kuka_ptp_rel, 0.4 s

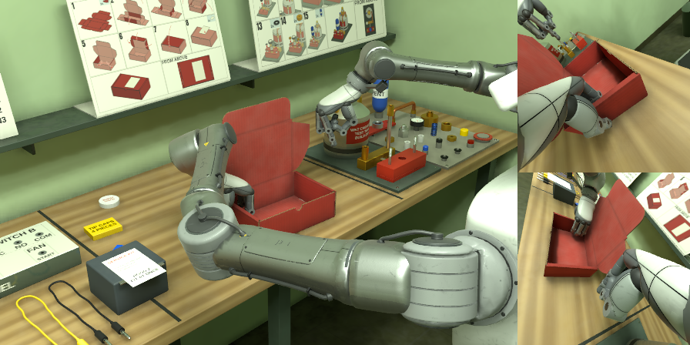R joints 76 70 -59 99 98 -63 -3, 697 -269 944, -2 -2 -100, 66 75 -3, 0, tips 23 48 87, 19 51 134, 7 47 80, -11 43 72. L joints 75 31 -54 67 102 -79 -53, 726 43 819, 0 4 -100, 16 99 4, 3, tips 17 -39 134, 26 -59 133, 8 -59 134, -12 -58 132. Torso joints 562. Base. Camera -261 893 1573, 66 -62 -43, -69 -72 -2

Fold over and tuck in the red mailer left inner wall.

R: PTP_REL {A1 -0.33, A2 1.16, A3 0.03, A4 2.18, A5 -0.94, A6 0.84, A7 2.55}
L: PTP_REL {A1 -0.09, A2 0.11, A3 -0.01, A4 0.32, A5 -0.04, A6 0.08, A7 0.16}
L: GRIP(0.0)
L: SET_thumb({thumb_x 3.0, thumb_y 12.1, thumb_z 8.0})
L: SET_index({index_x 1.1, index_y -6.6, index_z 4.1})
L: SET_middle({middle_x 1.1, middle_y -3.4, middle_z 1.4})
L: SET_ring({ring_x 0.3, ring_y -0.7, ring_z 0.4})
